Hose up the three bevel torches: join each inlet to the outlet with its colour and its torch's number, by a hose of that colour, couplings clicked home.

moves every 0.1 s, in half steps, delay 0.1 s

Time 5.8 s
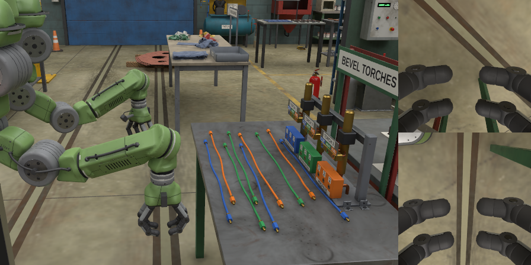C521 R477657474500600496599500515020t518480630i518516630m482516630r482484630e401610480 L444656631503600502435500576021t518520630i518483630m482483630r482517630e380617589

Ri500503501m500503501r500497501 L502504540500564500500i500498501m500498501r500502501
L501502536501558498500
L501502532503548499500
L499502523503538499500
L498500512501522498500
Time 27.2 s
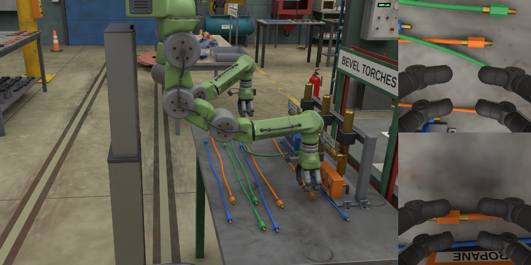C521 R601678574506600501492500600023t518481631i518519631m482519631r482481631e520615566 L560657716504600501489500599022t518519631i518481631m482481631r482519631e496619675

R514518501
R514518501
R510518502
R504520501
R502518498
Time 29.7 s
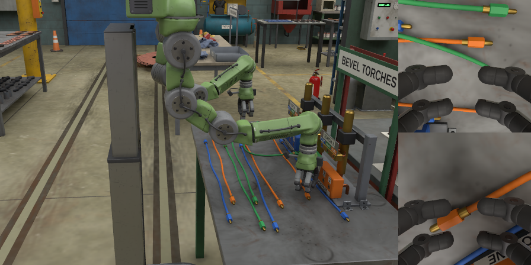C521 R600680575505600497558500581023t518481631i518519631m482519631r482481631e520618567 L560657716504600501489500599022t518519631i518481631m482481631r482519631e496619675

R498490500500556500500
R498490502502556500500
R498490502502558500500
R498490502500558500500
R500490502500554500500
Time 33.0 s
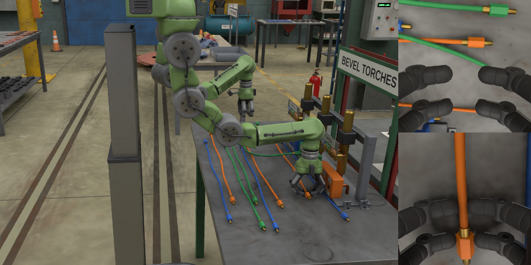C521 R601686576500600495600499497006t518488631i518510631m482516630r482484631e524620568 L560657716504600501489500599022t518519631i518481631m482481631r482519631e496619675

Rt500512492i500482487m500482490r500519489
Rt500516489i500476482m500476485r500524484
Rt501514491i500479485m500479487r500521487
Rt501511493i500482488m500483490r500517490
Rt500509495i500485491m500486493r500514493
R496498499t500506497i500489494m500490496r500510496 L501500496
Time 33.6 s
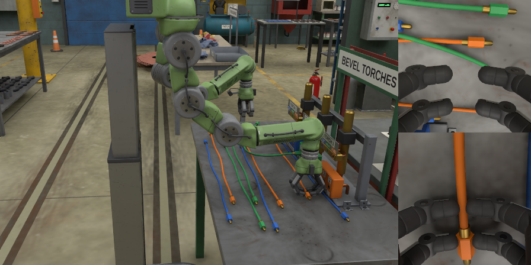C521 R601686576500600495600500497004t519489629i518508630m482514629r482486629e524620568 L560657716504600501489500599022t518519631i518481631m482481631r482519631e496619675

R490482498t500504498i500493496m500494498r500506498 L517508487500500498500
R486466499500496500500t500503499i500495498m500496499r500504499 L538518476501500494500
R484458500500476500500i500494497m500496498e486490499 L564530463502502490500
R483462502502454500500t500504498i500493496m500495498r500505498e486488499 L584538453501502488500
R483466504502442502500i500494497r500504498e484488498 L594544445501502488500
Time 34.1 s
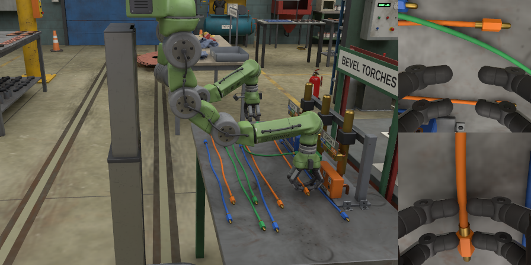C521 R598680576501600495600499508005t518489631i518509631m482514630r482486630e521619568 L570662710508600501490500599022t518519631i518481631m482481631r482519631e498621674

R482470508500440502500e485490501 L597546444501500486500
R480472514500442500500i500493496r500505498 L589544448501502486500
R478476518500442500500i500493497m500496498 L580542452501502486500
R477482521500442502500i500493496m500495498 L564536461503500488500
R476488525500442502500i500492495m500494497r500506497 L548530470502500490500
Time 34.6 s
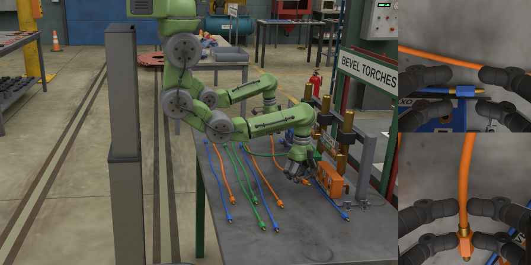C521 R593673580503600496579500561005t519489631i518509631m482514630r482486630e515617568 L594675697518598502491500600022t518519631i518481631m482481631r482519631e510622672

R479494530500442502500t500505497i500491495m500493497r500507497 L526518483
R483498531502440500500t500506497i500490495r500508497
R493502533502440500500i500489494m500492496r500509496
R501506531500442500500t500507496m500491495r500510495 L498498500
R514508528500442500500i500488493m500490495
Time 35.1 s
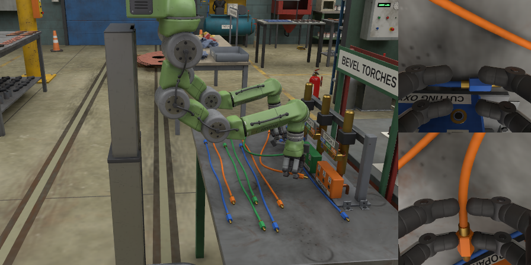C521 R590673588504600498542500591004t519489631i518509631m482514630r482486630e512617569 L598677695520598502491500600022t518519631i518481631m482481631r482519631e511622672

R522510521500442500500t500508495i500487492m500489494r500511494
R526508514500446500500i500486492m500488494r500512494
R525506510500452500500t500509494i500485491m500488493r500513493
R525506508502466500500m500487492r500514492
R525506506502480500500t500510494i500484490m500486492
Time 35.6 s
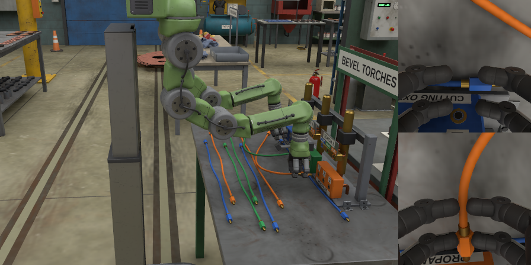C521 R596675592504600500497501600004t519489630i518509631m482513630r482486630e518615572 L598677695520598502491500600022t518519631i518481631m482481631r482519631e511622672

R516502503500492500500i500483489r500515491
R504500501t500511493m500485491r500516491
Ri500482488m500484490r500517490
Rt500512493i500481488m500483490
Rt500513492i500480487m500482489r500518489
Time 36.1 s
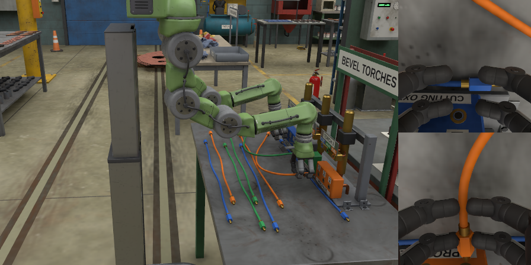C521 R599676593504600500491500600004t519489630i518509631m482513630r482487630e522614573 L598677695520598502491500600022t518519631i518481631m482481631r482519631e511622672

Ri500480486r500519489
Rt500513491i500479485m500481488r500520488
Rt500514490i500478484m500480487r500520487
Ri500477484r500521486
Rt500515490i500477483m500479486r500522486
Rm500478485r500522485
Rt500516489i500476482m500477485r500523484
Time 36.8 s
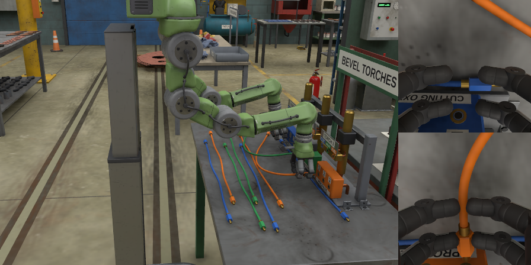C521 R599676593504600500491500600004t519490630i518509631m482513630r482487630e522614573 L598677695520598502491500600022t518519631i518481631m482481631r482519631e511622672

Ri500475481m500477484r500524484
hold
hold
hold
hold
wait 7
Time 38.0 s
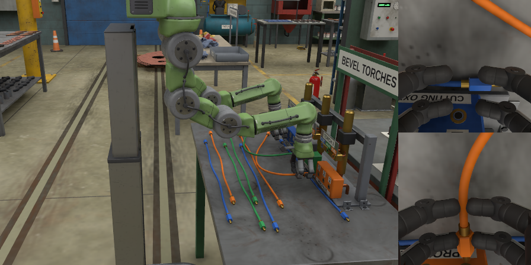C521 R599676593504600500491500600004t519490630i518509631m482514630r482487630e522614573 L598677695520598502491500600022t518519631i518481631m482481631r482519631e511622672

R504494499 L506508501
R511492498 L514518501
R513494499 L516526502
R513498499 L512526501498502498500
R510498500 L506524501
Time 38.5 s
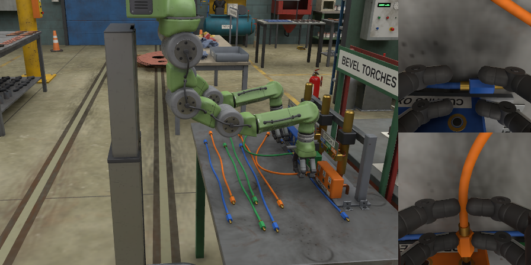C521 R602676593504600500491500600004t519490630i518509631m482514630r482487630e524613573 L601682695520598501491500600022t518519631i518481631m482481631r482519631e514622672

R508496500 L500518500500500498500
R506496499
R506498499 L498506498
hold
Lr500502502
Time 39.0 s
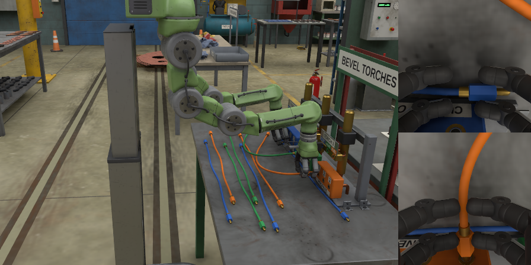C521 R604676593503600500491500600004t519490630i518509631m482514630r482487630e527612574 L601684695522598502491500600022t518519631i518481631m482481631r482518629e514622673

R500498500500498498500 Lr500502503
Lr500503503
Lr500503504
hold
R506498499 L492506498
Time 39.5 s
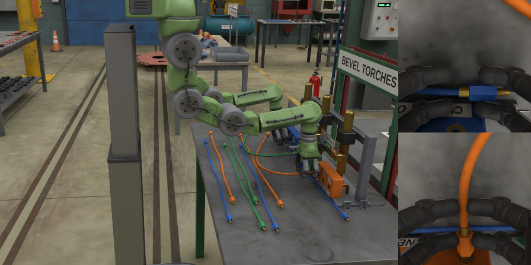C521 R604676593504600500490500600004t519490630i518509631m482514630r482486630e526612574 L601684695522598502491500600022t518519631i518481631m482481630r482518629e514622672

R510496500 L486508497r500504504
R514496501 L478508497r500504504
R516496502 L474506496r500504505
R518496500 L478502497
R520494500 L490496498r500504505
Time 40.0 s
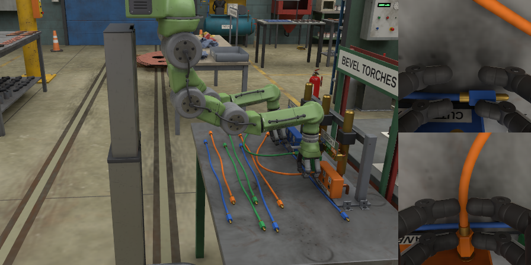C521 R605676593504600500491500600004t519490630i518509631m482514630r482487630e529612574 L597683695522598502491500600022t518519631i518481631m482481631r482519631e510624672

L506494501r500504503
L520492502
R508494500 L522496501r500502500
R498494498 L518500500r500499498
R494494499 L508508500r500497497
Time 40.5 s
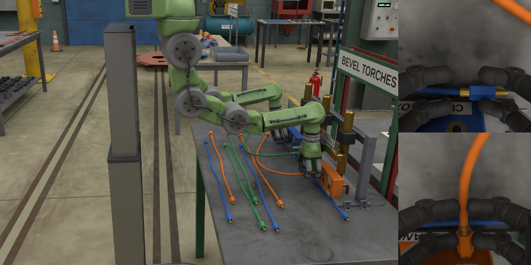C521 R606676593504600500491500600004t519490630i518509631m482514630r482487630e529612574 L601682695521598502491500600022t518519631i518481631m482481631r482522633e514622672

R492494498 L500512500r500497497
R492494498 L498512498
Rr500524483 L498512498
Rm500476484 L498510498
L497508497r500500503
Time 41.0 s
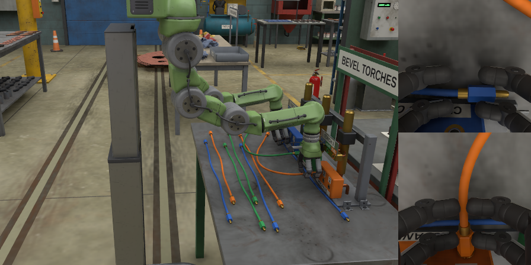C521 R606676593504600500490500600004t519490630i518509631m482514630r482487631e529612574 L602684696522598502491500600022t518519631i518481631m482481630r482518628e513622673

L491508496r500501504
Rm500476483 L482508496
L468508495m500499501r500502504
R492496498 L456508494r500503505
L450508493r500504505
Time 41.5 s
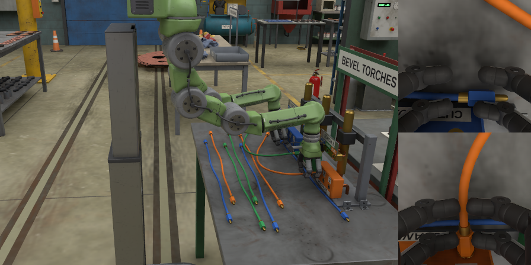C521 R606676593504600500490500600004t519490630i518509631m482514630r482487631e528612574 L597684695522598502491500600022t518519631i518481631m482481631r482516629e509624671

L454506494r500505505
L460500495r500501500
L466496497500498502500r500499498
L478486497500490502500
L490478498500478502500
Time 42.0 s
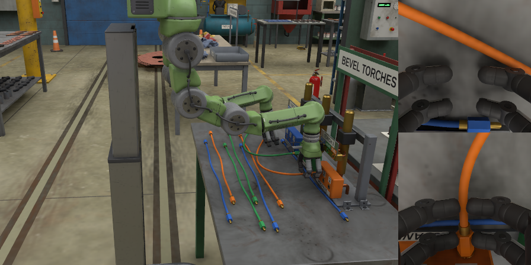C521 R606676593504600500490500600004t519490630i518509631m482513630r482487631e528612574 L589685694520598502488500599022t518519631i518481631m482481631r482519631e502627669

L498478498499464504500r500500499
L498484498499452506500
L498488498499446506500
L498490498497446505500
L497490497497446503500
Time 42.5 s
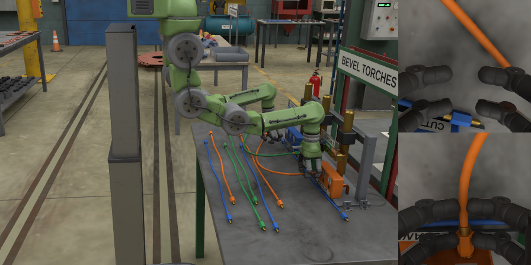C521 R606676593504600500490500600004t519490630i518509631m482513630r482487631e528612574 L589681694514599508450500587022t518519631i518481631m482481631r482519631e505624669

L496488499497446503500
L496490499497446505500
L498490498495446505500
L498490498495446503500
L497490497496446501500
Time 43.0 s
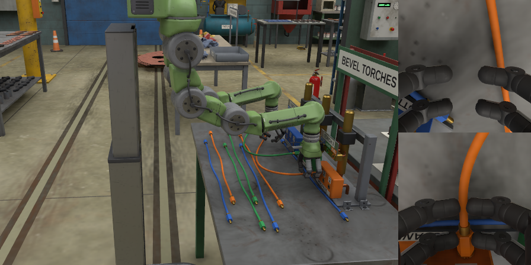C521 R606676593504600500490500600004t519490630i518509631m482513630r482487631e528612574 L589679694507599509418500557022t518519631i518481631m482481631r482519630e508622669

L497490497496446501500
L495490497493446503500
L497490497494448501500
L495492497496454501500e513494505
Re502492500 L495492497496462501500e511498505
